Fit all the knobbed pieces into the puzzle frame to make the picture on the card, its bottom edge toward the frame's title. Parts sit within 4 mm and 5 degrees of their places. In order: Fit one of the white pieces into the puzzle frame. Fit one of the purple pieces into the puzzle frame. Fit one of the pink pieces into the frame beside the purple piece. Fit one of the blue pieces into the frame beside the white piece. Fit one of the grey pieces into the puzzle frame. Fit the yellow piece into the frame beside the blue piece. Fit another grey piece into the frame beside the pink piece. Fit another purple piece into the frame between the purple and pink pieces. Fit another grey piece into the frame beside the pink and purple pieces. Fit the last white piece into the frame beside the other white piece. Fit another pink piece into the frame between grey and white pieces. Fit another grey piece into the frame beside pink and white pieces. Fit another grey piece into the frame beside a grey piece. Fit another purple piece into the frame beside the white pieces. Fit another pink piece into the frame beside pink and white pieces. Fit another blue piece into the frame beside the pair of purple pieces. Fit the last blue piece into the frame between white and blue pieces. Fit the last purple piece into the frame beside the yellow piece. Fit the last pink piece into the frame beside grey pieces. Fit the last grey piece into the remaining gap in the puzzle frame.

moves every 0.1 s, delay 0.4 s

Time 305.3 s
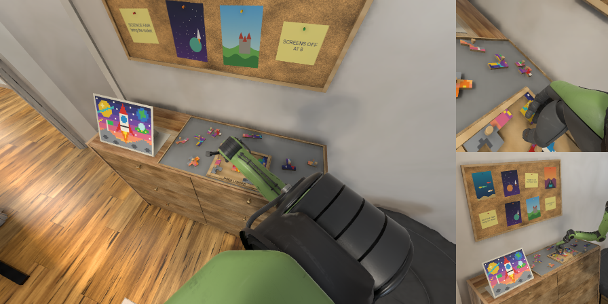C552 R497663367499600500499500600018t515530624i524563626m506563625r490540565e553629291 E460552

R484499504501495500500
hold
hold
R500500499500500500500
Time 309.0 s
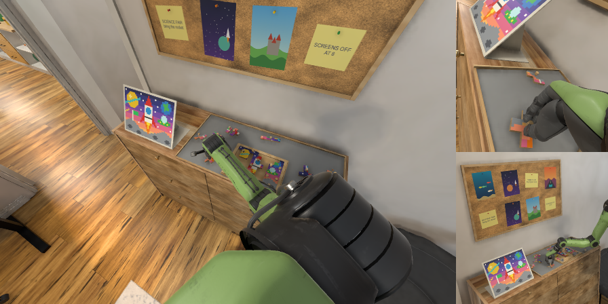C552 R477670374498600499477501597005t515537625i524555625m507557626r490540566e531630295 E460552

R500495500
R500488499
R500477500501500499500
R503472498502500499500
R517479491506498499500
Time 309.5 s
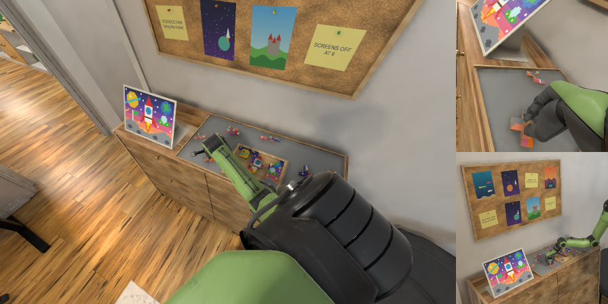C552 R477670374498600499477501597005t515537625i523556625m506557626r490540563e531630295 E460552

R534492482510496499500t499503499i500498499
R547499474513494499500
R553499469515490499500
R550499469514487499500
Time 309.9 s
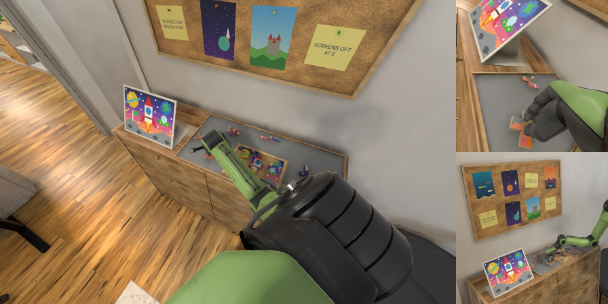C552 R478662374499600500477499597005t515537625i524556626m506557626r490540563e532630296 E460552

R544499472511484499500
R535500476508481499500
R527501480504479499500
R521501484502478498500
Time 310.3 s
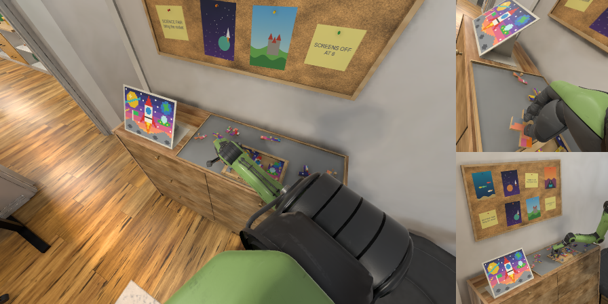C552 R495659365500598519468482593005t515537625i524556625m506557626r490540563e559629285 E460552

R517499487500477497500
R513498490498474496500
R510497492497472496500
R506495495496471495500
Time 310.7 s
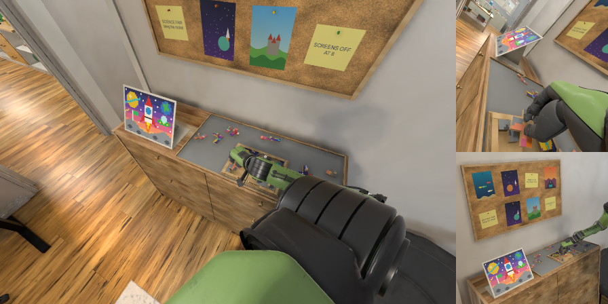C552 R511659355494595530444472578005t515537625i524556625m506557626r490540563e591607285 E460552

R503493497495470495500
R501491499495470495500
R500489500496470494500
R498486501496470494500
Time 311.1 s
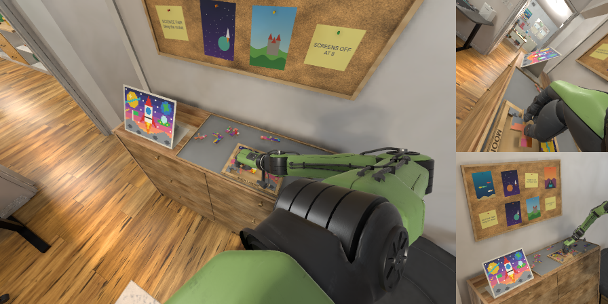C552 R516658350488596526418476552005t515537625i524556625m506557626r490540563e600580300 E460552

R497484501496469495500
R496481501496469496500
R495480501496470496500
R494478501496470496500
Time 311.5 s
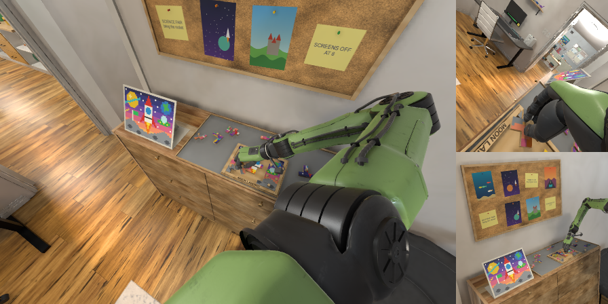C552 R518655349487598514402485512005t515537625i524556625m506557626r490540563e592557319 E460552

R493477500496469496500
R493476500495469497500
R493475500495471498500
R493479500495476498500
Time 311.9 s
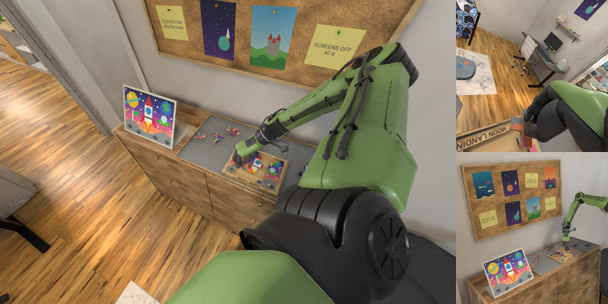C552 R516647349490599503406491468005t515537625i524556625m506557626r490540563e575542332 E460552

R495484499496482498500
R497491499498490499500
hold
hold
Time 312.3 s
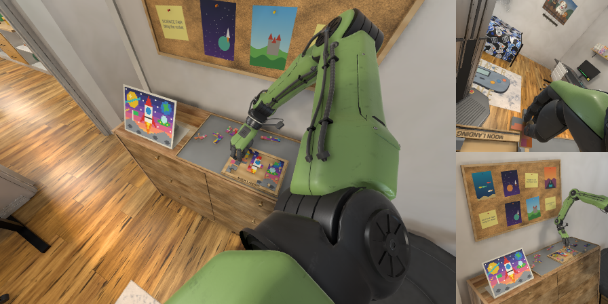C552 R514637349495600493429491430005t515537625i524556625m506557626r490540563e556532339 E460552

R501500500500500500500
B500500499
B500500489
B500500472
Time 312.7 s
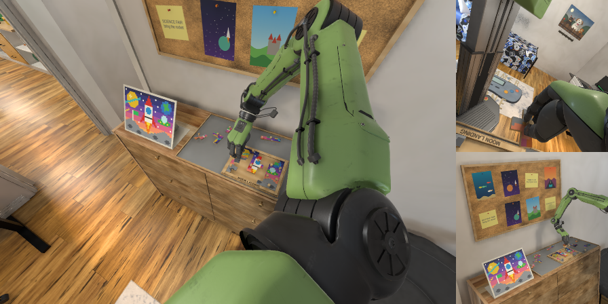C552 R512633348498599489441490420005t515537625i524556625m506557626r490540563e547530341 E460552

B500500455
R503500500 B500500448
B500500451
B500500465
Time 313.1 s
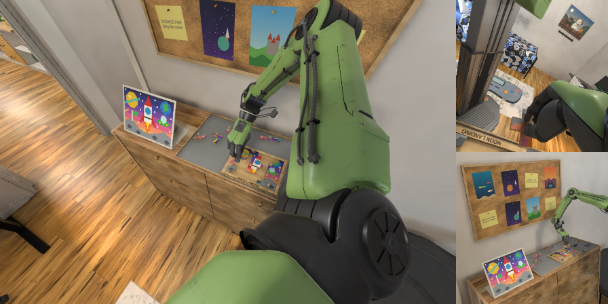C552 R512633348498599489442490419005t515537625i524556625m506557626r490540563e547530341 E460552

B500500484
R496499499
hold
hold
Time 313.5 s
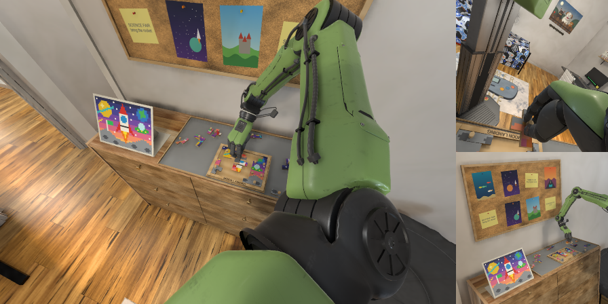C552 R512633349498599489442490420005t515537625i524556625m506557626r490540563e547530341 E460552

hold
hold
R500502500
R499507500e500507500
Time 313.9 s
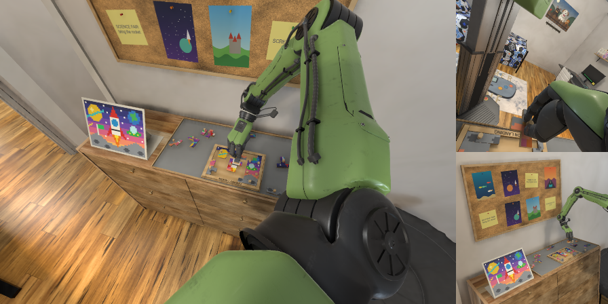C552 R512633348498599489441490420005t515537625i524556625m506557626r490540563e548530341 E460552

R499515500e500516500
R499522500e500522500
R500527500e499524500
R500527500e499524501
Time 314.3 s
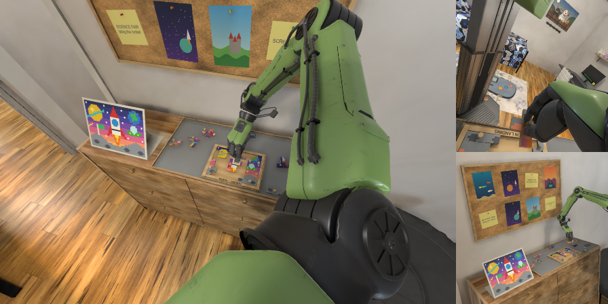C552 R512633349498599489441490420005t515537625i524556625m506557626r490540563e547530341 E460552

R499524500e500523500
R498524500e500522500
R499524500e500523500
R499524501e500523500
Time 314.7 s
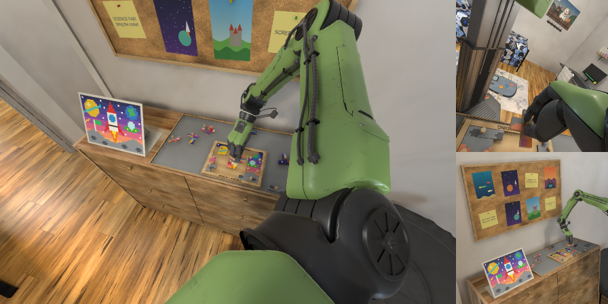C552 R512634348498599489441490420005t515537625i524556625m506557626r490540563e547530341 E460552

R499521501e500522500
R499515501e501519499
R499507500
hold
